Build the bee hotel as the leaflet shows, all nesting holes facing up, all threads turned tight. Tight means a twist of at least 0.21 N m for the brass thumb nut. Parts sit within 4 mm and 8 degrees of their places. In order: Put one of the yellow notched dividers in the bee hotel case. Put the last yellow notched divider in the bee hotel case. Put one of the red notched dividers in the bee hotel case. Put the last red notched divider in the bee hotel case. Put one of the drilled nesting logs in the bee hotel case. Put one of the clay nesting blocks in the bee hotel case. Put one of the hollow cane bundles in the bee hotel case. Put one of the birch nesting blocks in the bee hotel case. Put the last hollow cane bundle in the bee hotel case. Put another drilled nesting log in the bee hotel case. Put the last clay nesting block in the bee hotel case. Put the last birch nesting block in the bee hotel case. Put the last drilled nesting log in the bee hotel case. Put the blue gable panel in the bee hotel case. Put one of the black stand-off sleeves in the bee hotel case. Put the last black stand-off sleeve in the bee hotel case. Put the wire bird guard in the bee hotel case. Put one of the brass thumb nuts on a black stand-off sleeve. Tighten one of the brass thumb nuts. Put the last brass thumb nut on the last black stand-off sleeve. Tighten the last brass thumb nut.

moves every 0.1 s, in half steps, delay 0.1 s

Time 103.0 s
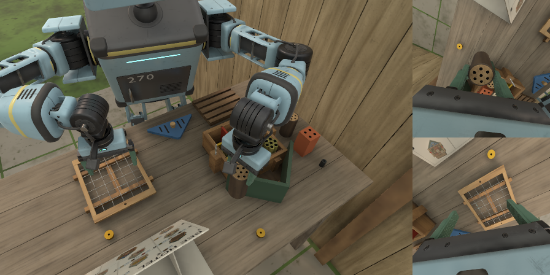C551 R438666354500600500404500471110e361612364 L527656344500600500428500570053e563613411

hold
B500499501
B497497508
B492493520
B487488535
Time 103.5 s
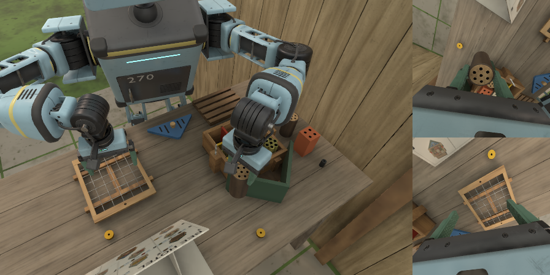C551 R438666354500600500404500471110e362612364 L527656344500600500428500569053e563613412

B483483548
B480479559
B477476567
B476474571
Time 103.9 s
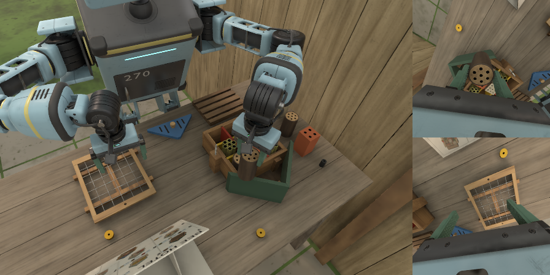C551 R446666359500600500410500457110e369612357 L536656361500600500419500558053e562613433

B475474572
L498498499 B476475570
B478477565
B481479558
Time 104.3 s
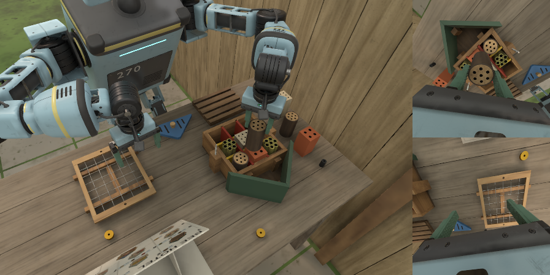C551 R456665367500600500421500439110e381612349 L543655389500600500408500539053e553613464

B484483546
B488488533
B493494519
hold
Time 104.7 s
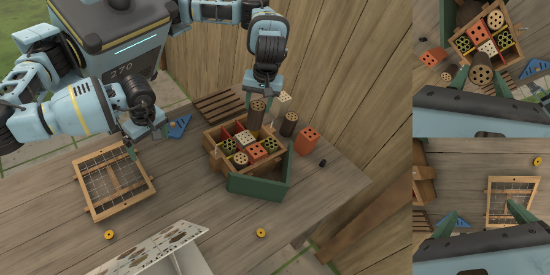C551 R462666374500600500431500428110e391612345 L545655408500600500403500525053e544613484

hold
hold
hold
hold
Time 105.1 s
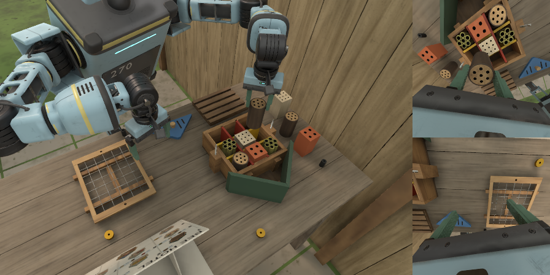C551 R463666374500600500432500427110e392612344 L546656410500600500403500524053e543613486

hold
hold
L511510502
L521518504
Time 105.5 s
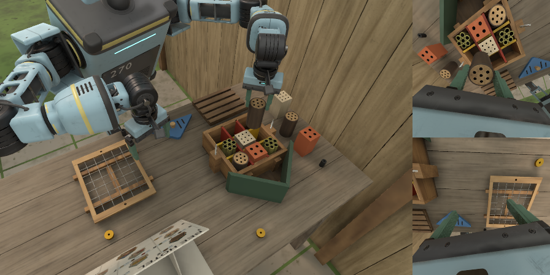C551 R463666374500600500432500427110e392612344 L546656410500600500403500524053e543613486

L524520503502500501500
L519516503
L515514502
L513510501
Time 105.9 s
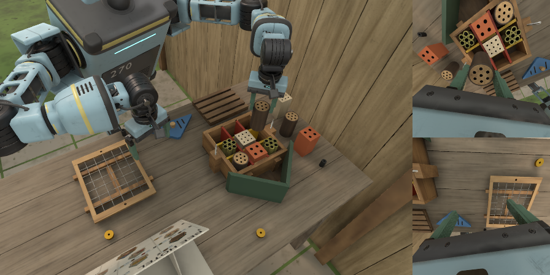C551 R463666374500600500432500427110e392612344 L550660410500600501403499524053e544615486

L509506501
L506504502499500502500
L504504500
L503502499
